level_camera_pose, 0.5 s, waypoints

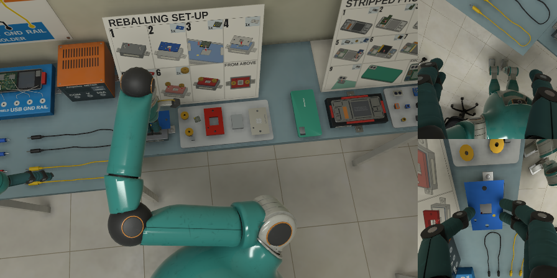R -157 889 319, -1 100 0, 10 0 -100, 36, tips 0 -27 146, 12 26 147, -12 26 147. L -414 713 81, 0 100 0, 81 0 58, 126, tips 0 75 145, 12 -74 147, -12 -74 147. Base. Camera 987, 0 96 28, 100 0 0
R461722330499600500510500400036t500500500i500500500m500500500 L396678270500600500581500558126t500500500i500500500m500500500 B500500500

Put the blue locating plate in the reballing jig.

R456728328500600500511500401022t500507498i500495499m500495500 B501500500
